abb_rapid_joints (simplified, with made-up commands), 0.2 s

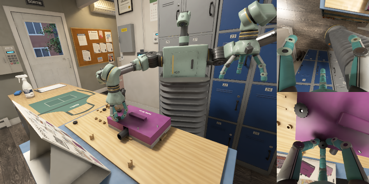R joints 65 59 -58 107 -145 130 125, 460 -348 94, 0 1 -100, 61 79 1, 19, tips 0 -18 146, 16 9 146, -15 9 146. L joints 127 52 -97 127 -97 115 -41, 344 224 287, 0 0 -100, 21 -98 0, 142, tips 0 82 147, 71 -41 147, -71 -41 147. Torso joints 369. Base. Camera 1006 -72 445, -91 -25 -34, -24 97 -7
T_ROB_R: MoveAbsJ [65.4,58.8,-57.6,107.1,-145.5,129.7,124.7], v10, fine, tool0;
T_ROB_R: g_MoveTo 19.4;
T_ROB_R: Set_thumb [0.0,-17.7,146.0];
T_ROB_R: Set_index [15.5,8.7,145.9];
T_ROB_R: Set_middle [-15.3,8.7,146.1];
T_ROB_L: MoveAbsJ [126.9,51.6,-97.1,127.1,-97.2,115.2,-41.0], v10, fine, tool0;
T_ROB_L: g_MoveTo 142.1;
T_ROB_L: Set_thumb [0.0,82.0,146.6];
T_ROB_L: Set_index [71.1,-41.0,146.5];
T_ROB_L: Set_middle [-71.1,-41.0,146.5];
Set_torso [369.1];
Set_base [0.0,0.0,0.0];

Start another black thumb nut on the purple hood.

T_ROB_R: MoveAbsJ [62.8,57.7,-53.6,106.9,-149.1,133.6,150.4], v80, fine, tool0;
T_ROB_R: g_MoveTo 5.0;
T_ROB_R: Set_thumb [0.0,-11.7,143.0];
T_ROB_R: Set_index [7.6,4.8,142.0];
T_ROB_R: Set_middle [-7.8,3.2,142.1];
Set_base [0.0,0.1,0.0];
